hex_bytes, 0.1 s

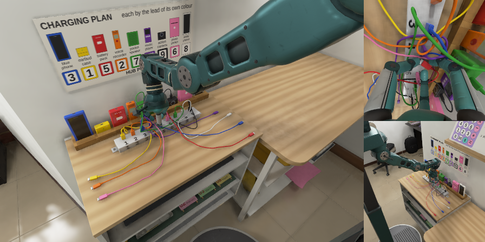R -98 539 610, -6 98 21, -28 -22 94, 24, tips 0 -20 153, 18 10 153, -18 10 152. Base. Camera 592, 1 67 74, 100 -1 0

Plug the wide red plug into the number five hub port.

80A80A81A800800800D64800800800800800800800800800800800800
